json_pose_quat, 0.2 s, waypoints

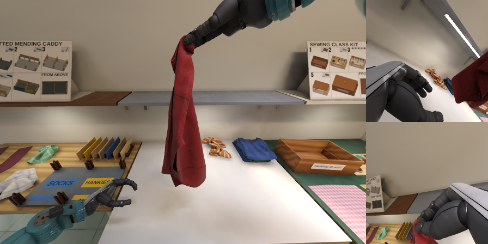R 475 -15 1401, 1 89 -47, 100 -2 0, 0, tips 16 38 125, 21 50 126, 5 46 125. L 443 191 931, -2 -99 -14, -100 2 0, 40, tips 15 -19 125, 21 -74 125, 4 -74 125. Base. Head 0 28. Camera 169 0 1368, 89 0 -46, 0 -100 0
{"right": {"position": [0.475, -0.015, 1.401], "rotation": [0.364, -0.611, -0.600, -0.367], "gripper": 0.000, "thumb": [0.016, 0.038, 0.125], "index": [0.021, 0.050, 0.126], "middle": [0.005, 0.046, 0.125]}, "left": {"position": [0.443, 0.191, 0.931], "rotation": [0.468, 0.528, -0.541, 0.458], "gripper": 0.040, "thumb": [0.015, -0.019, 0.125], "index": [0.021, -0.074, 0.125], "middle": [0.004, -0.074, 0.125]}, "base": [0.000, 0.000, 0.000], "head": [-0.001, 0.480]}

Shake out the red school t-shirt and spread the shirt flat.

{"right": {"position": [0.475, -0.016, 1.401], "rotation": [0.362, -0.614, -0.596, -0.370], "gripper": 0.001, "thumb": [0.020, 0.072, 0.109], "index": [0.019, 0.028, 0.115], "middle": [0.005, 0.036, 0.119]}, "left": {"position": [0.443, 0.190, 0.931], "rotation": [0.467, 0.529, -0.540, 0.459], "gripper": 0.039, "thumb": [0.015, -0.020, 0.125]}}
